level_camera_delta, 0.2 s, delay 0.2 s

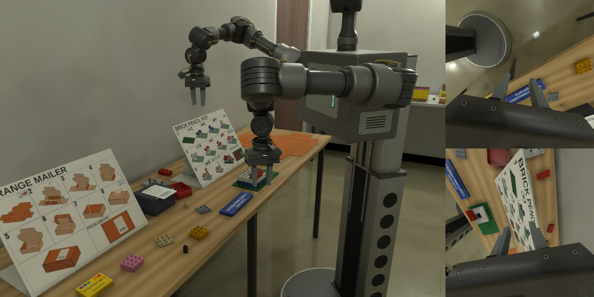R -118 285 1497, 1 100 0, -83 1 56, 39. L 122 482 1048, 0 100 0, -97 0 -22, 39. Base. Camera 633, -1 32 95, 100 3 0

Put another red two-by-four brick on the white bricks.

R478541595500509501500 L500500499 B500500500
